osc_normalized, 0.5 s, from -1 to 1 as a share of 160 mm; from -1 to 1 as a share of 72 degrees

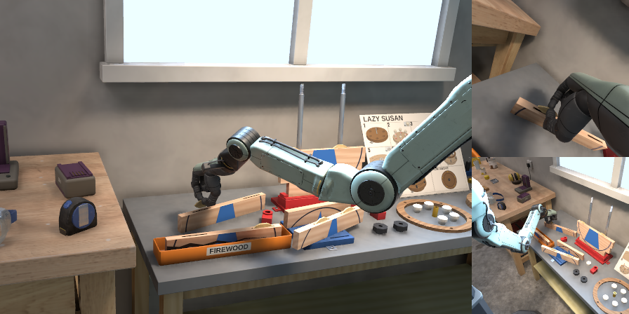R 772 194 72, 11 0 -99, 99 -12 11, 0, tips 22 46 128, 25 64 131, 8 55 76, -14 52 67. Base. Camera -282 992 638, 72 -62 -31, -64 -77 6

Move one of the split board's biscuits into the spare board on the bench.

[0.037, -0.010, -0.083, 0.003, 0.010, -0.010, 1.00, 0.000, 0.000, 0.000, 0.000, 0.000, 0.000, 0.000, 0.000, 0.000, 0.000, 0.000, 0.000, 0.000, 0.000, 0.000]
